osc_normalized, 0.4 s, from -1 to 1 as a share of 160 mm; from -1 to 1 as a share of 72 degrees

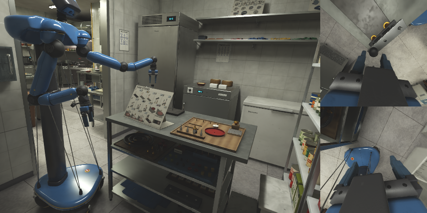R 269 -215 918, 15 0 -99, 8 -100 1, 94. L 672 491 1128, 1 0 -100, -100 -6 0, 44. Base. Camera 744 -1409 1383, 1 96 -26, 100 0 5

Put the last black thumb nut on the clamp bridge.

[0.000, 0.000, 0.000, 0.000, 0.000, 0.000, -1.00, -0.004, -0.001, 0.035, 0.000, 0.000, 0.000, 0.05, 0.000, 0.000, 0.000]
